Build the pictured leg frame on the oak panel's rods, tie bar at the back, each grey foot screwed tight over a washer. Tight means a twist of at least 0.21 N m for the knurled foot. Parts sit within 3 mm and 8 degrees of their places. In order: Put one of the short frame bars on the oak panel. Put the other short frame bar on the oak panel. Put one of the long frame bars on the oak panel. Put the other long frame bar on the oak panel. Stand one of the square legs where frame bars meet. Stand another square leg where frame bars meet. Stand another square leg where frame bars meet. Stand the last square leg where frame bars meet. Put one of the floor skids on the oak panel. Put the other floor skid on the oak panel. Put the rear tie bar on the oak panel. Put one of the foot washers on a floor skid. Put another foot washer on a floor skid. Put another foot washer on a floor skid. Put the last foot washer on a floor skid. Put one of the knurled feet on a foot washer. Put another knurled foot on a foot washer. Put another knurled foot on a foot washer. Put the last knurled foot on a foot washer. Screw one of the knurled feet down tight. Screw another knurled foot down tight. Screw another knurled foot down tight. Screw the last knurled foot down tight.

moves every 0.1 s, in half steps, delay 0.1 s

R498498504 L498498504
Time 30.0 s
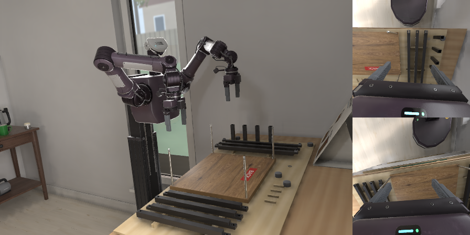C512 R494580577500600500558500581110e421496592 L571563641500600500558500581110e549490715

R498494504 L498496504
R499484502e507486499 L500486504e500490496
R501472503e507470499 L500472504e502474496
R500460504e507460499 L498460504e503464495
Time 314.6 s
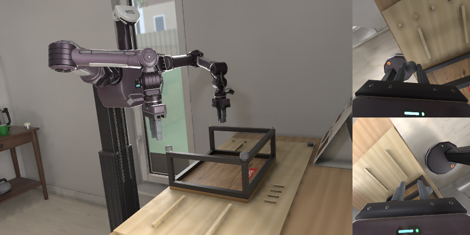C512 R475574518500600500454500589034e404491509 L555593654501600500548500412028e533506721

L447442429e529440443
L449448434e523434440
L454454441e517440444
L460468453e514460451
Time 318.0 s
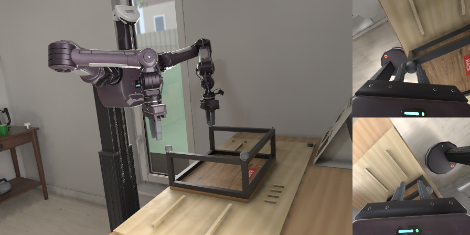C512 R475574518500600500454500589034e403491509 L539593632500600500548500412028e541493699

hold
hold
L497502501500530500500
L497502501500562500500e500490491
L497502501500572500500
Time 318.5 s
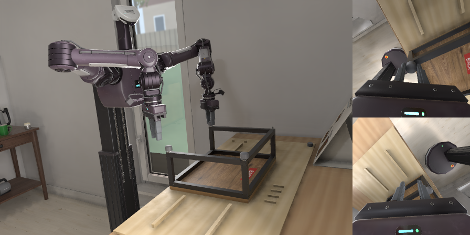C512 R475574518500600500454500589034e404491509 L539593632500600501534500406028e541492698

L497502501500574500500
L497502501500574500500
L497502501500570500514e504510502
L497502501499544502500
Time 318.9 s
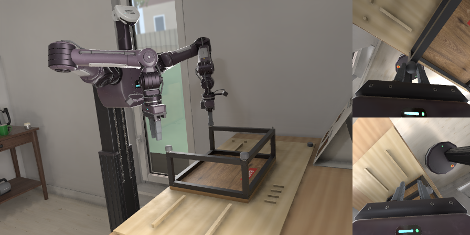C512 R475574518500600500454500589034e404491509 L539593632501600500480500402028e541492699

hold
L497502501500502500500
hold
hold
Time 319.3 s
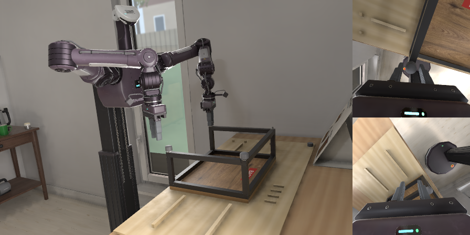C512 R475574518500600500454500589034e403491509 L539593632500600500467500405042e541492699

L498496504
L498482504
L500466504
L504456515500496500500
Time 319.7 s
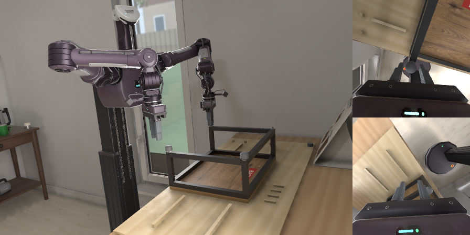C512 R475574518500600500454500589034e403491509 L539591632500600500467500405042e541491700

L509450528500490500503
L516450547500484500500
L522456563500478500500
L526482572500474500500
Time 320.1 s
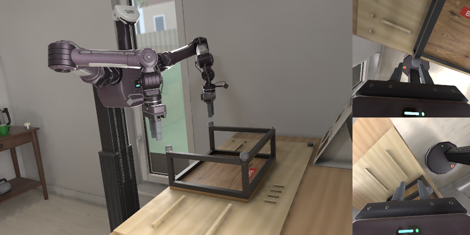C512 R475574518500600500454500589034e403491509 L542580640500600500477500403042e535490712

L527510574500474500500e470526561
L524524566500476500500
L519526550500482500500
L508528530503490499500
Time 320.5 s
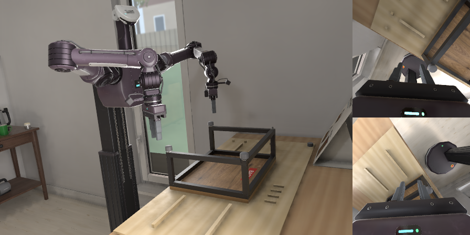C512 R475574518500600500454500589034e404491509 L548582654500600499495499400045e529497725

L502526514503494499500
L500516504
hold
hold
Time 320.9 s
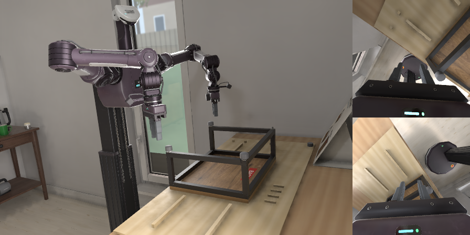C512 R475574518500600500454500589034e404491509 L549587657500600500499500400045e529499725

hold
hold
hold
B500503494
B499508485
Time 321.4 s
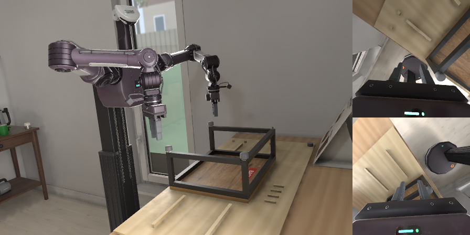C512 R475574518500600500454500589034e403491509 L549587657500600500498500400045e529499725

B498514474
B497520463
B497526453
B497530446
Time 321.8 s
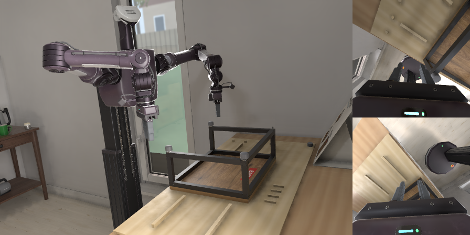C512 R465574521500600500464500593034e393491520 L554587651500600501488501401045e542499721

L500500504 B496533439
B496537432
B496540427
B496541425
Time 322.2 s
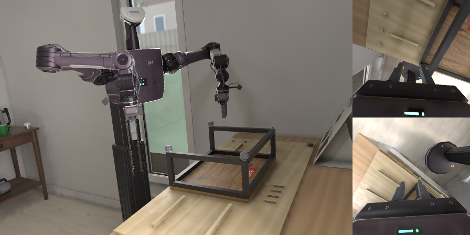C512 R448574531500600500484500599034e377491544 L561587640500600500468501405045e564499710

B496541423
B497542423
B497541425
B496539428
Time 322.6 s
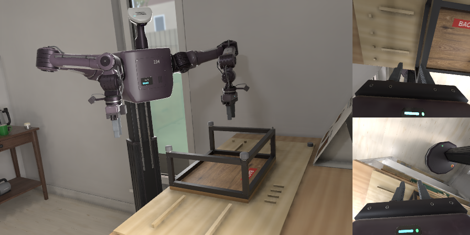C512 R431574545500600500508500600034e365491575 L567587625500600500446500416045e586499692

B496536432
B497533438
B497529446
B497525454
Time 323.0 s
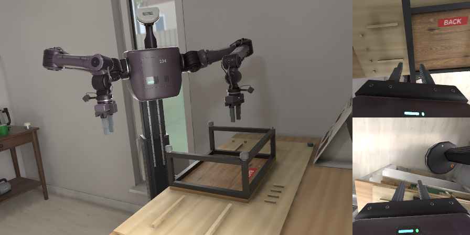C512 R420574560500600500527500596034e361491602 L569587611500600500431500428045e600499674

B498520464
B498514474
B499508485
hold
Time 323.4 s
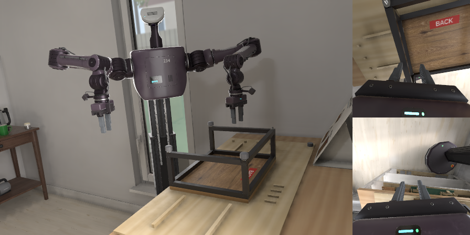C512 R417574567500600500535500594034e361491613 L569587605500600500425500434045e605499666

hold
hold
hold
hold
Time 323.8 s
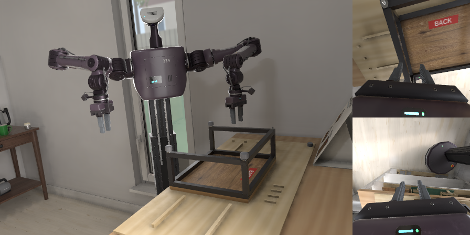C512 R416574566500600500535500594034e361491613 L568587605501600500425501434045e605499666

hold
L510488502500498500500
L519478502500494500500
L534480503500490500500
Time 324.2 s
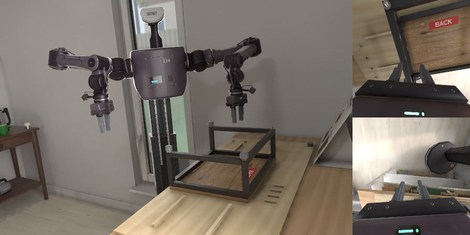C512 R416574566500600500535500594034e361491613 L571585605500600500427500432045e606499667

L551486504500488500500
L573496505500482500500
L590506506498478499500e503516532
L596516507500476500500
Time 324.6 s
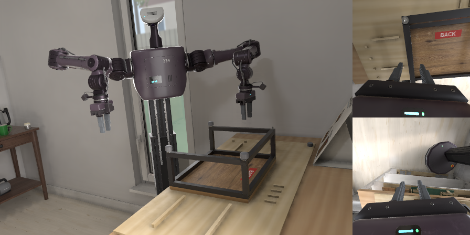C512 R416574566500600500535500594034e361491613 L586584606500600500436500423045e607503675

L597524505500476500500
L594532506501476498500
L594532506499474497500
L595532509499476497500
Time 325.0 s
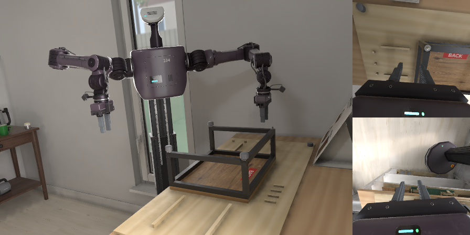C512 R416574566500600500535500594034e361491613 L607590607500600500452500412045e607506678

L596532511498476499500
L594532515498474499500
L591530518501476498500e503508479
L590530524501476498500
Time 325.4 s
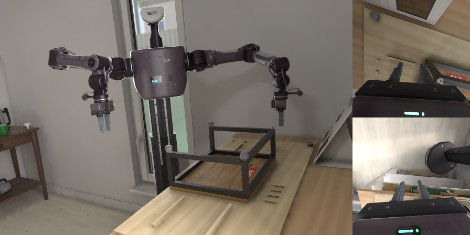C512 R416574567500600500535500594034e361491613 L629598609500600500469500405045e607507676

L588532529498476499500
L586530538498476499500
L582530547501476498500
L578530551499478497500
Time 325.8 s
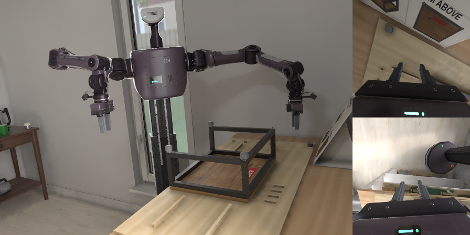C512 R417574566500600500535500594034e361491613 L649605617499600500488500401045e607509672

L574532554499478497500e500520476
L567534555501480498500e497526468
L560540552500482500500
L549542542498484499500
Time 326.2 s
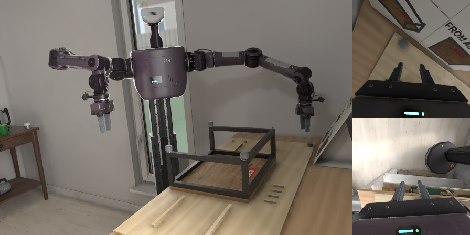C512 R417574567500600500535500594034e361491613 L664614629499600500503500400045e606514666

L539544535501488498500
L527542528501492498500
L516538518498494499500
L508528510
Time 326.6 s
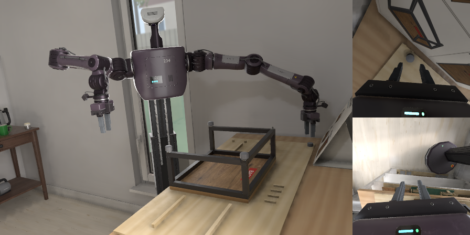C512 R416574566500600500535500594034e361491613 L671624635499600500510500401045e604523658

L502520505501498498500
L498510504
L497502503
hold
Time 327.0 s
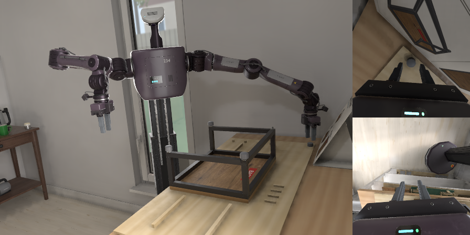C512 R416574566500600500535500594034e361491613 L672627635500600500511500401045e603527657

hold
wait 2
L495496502
L493496501
L493496501
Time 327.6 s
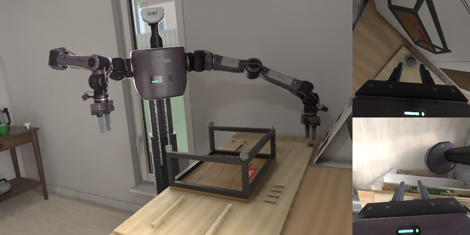C512 R416574566500600500535500594034e361491613 L672627635500600500511500401045e603526657

hold
hold
hold
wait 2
L497504503
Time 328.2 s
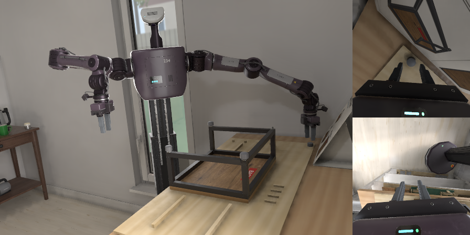C512 R416574566500600500535500594034e361491613 L671627635500600500511500401045e603526658

L497514503
L497518503
L499520502
L499522502498500499500
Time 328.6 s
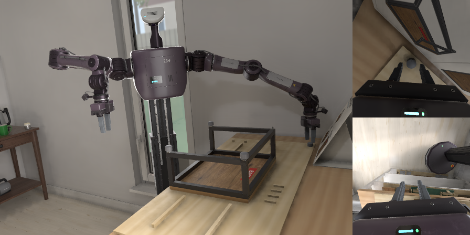C512 R416574566500600500535500594034e361491613 L672631635500600500511500401045e601530655

L497522503
L497516503
L495510502500502500500
hold
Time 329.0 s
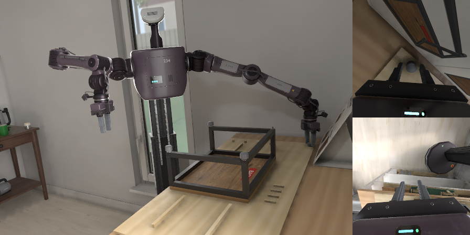C512 R416574566500600500535500594034e361491613 L672636635500600500511500401045e600535654

hold
L497498501
L497498503500500500460
L497498503500500500460
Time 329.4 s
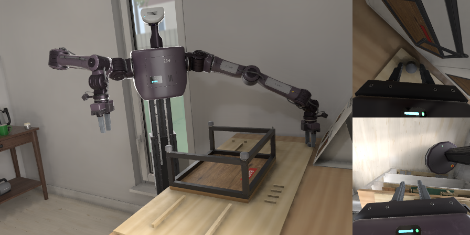C512 R416574566500600500535500594034e361491613 L672636635500600500510500401045e599536654

L497496503500498500460
hold
L497496501500500500464
hold
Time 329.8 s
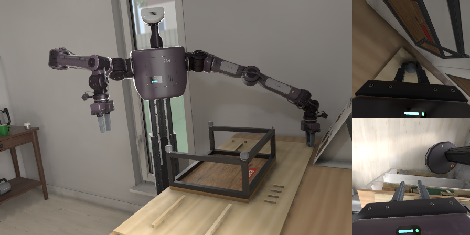C512 R416574566500600500535500594034e361491613 L672636635499600500511500401028e599536654

hold
L495496502
hold
hold
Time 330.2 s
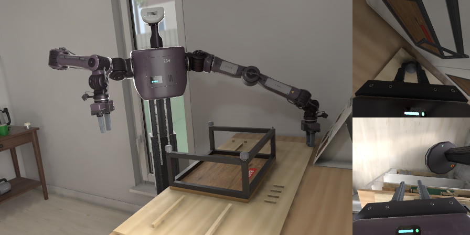C512 R416574566500600500535500594034e361491613 L672636635499600500511500401028e599536654

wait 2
L496480500499500497500
L495462497
L488446492
L478436485
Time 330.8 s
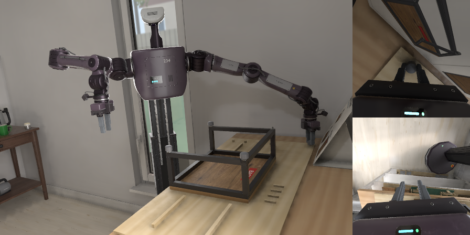C512 R417574566500600500535500594034e361491613 L671631634501600500511499401028e603527657

L467426471
L457424460
L447434447
L439446437
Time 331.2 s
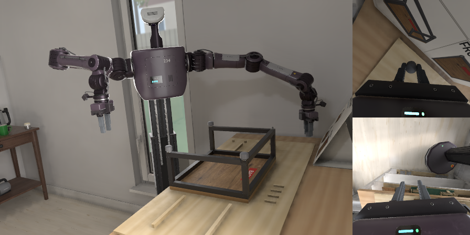C512 R416574567500600500535500594034e361491613 L664615627501600499511499401028e606515666

L434458428
L431466424e498484479
Re503498497 L430472422e495486467
L430476423499500502500e494490464
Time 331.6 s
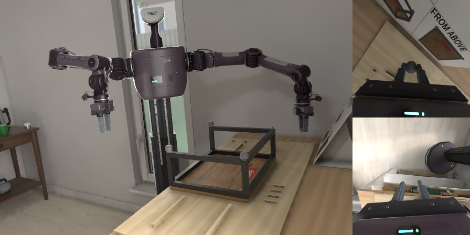C512 R416573566500600500535500594034e361490613 L650607610501600500511500401028e606511664

L430474423
L430474423
L428476423
L428476423
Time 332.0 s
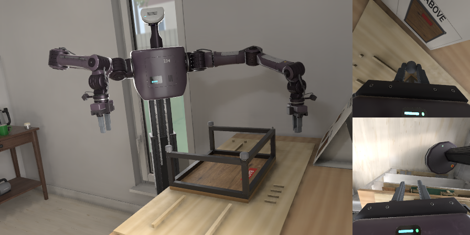C512 R416574566500600500535500594034e361491613 L635602593500600500511500401028e604510656

L430474423
L430474423e474484433
L429474425e466478427
L429474425e463486428
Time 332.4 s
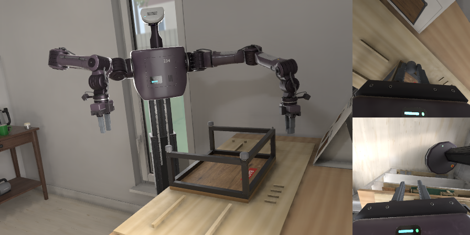C512 R416574566500600500535500594034e361491613 L620597575500600500511500401028e599506642

L425474428e459486431
L424474432e451480429
L422472435e448482432
L418472438e445484437
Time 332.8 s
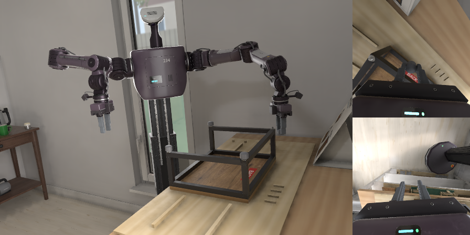C512 R416574566500600500535500594034e361491614 L603591559500600500511500401028e590502629

L414472443e444486441
L414472447e440490444
L410472452e435484446
L409472458e433486449
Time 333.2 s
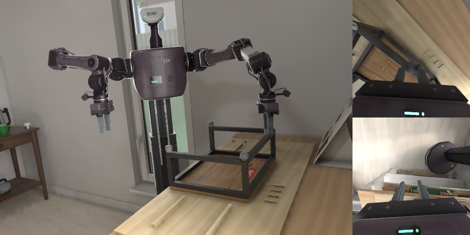C512 R416574566500600500535500594034e361491614 L584585546500600500511500401028e578498618

L408472460e431494453
L409476464499500502500e431492459
L421482470e433492465
L438488478
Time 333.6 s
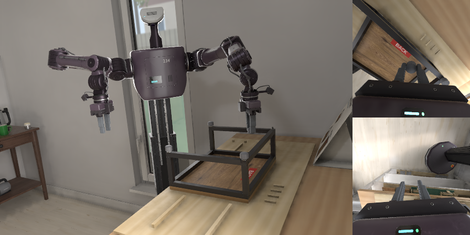C512 R416574566500600500535500594034e361491614 L564580536500600500511500401028e565495610

L454494485
L471500491
L487502499
hold
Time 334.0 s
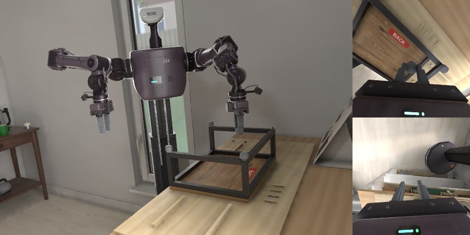C512 R416574566500600500535500594034e361491614 L555579532500600500511500401028e559496607

hold
hold
hold
L500498504
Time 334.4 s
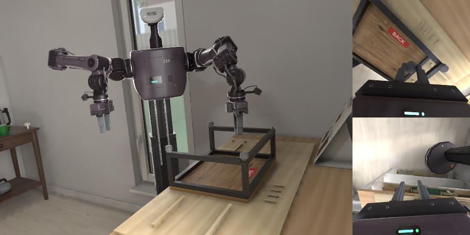C512 R416574566500600500535500594034e361491614 L555579532499600499511500401028e559496607

B501499502
B502495510
B505490521
L500500504 B507485532
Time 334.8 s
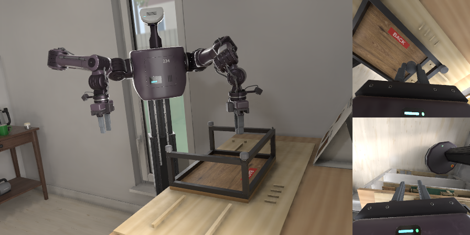C512 R418574564500600500532500595034e361491609 L558579534499600499514499401028e559496608

B510480542
B512475551
B514472559
B516469566
